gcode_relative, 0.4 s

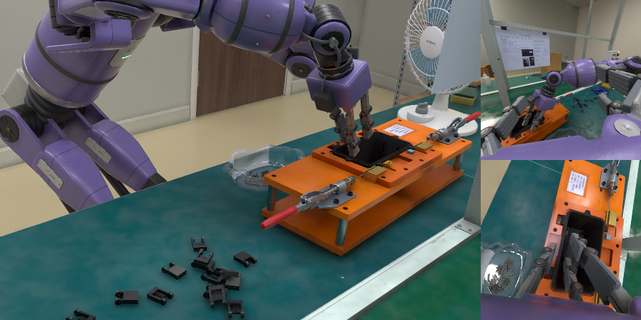R 702 -115 116, 19 43 -88, 96 -27 7, 25. L 515 -62 391, 56 -82 -7, -79 -56 26, 128. Camera 952 -1192 544, -37 83 -42, 90 44 7

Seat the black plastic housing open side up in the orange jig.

T1 G91 G1 X-3.9 Y-3.3 Z37.6 A0.0 B0.0 C0.0 S66.0
